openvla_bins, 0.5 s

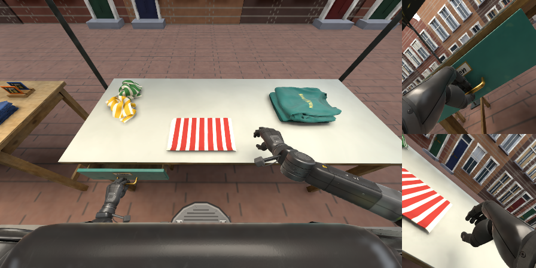R 259 30 614, -3 18 98, -8 -98 18, 30, tips 15 24 124, 21 69 125, 4 70 125, -12 70 122, -27 72 110. L -412 275 752, 0 -9 100, -1 100 9, 0, tips 15 -36 124, 19 -51 125, 4 -52 125, -12 -53 122, -27 -51 109. Base. Head 0 54. Camera 1447, 0 -59 -81

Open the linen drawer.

128 128 128 128 128 128 82 128 128 128 128 128 128 128 128 128 128 128 128 128 128 128 128 153 109 124 128 128 0 127 128 128 128 128 129 128 127 128 128 128 128 128 129 129 128 128 128 128 128
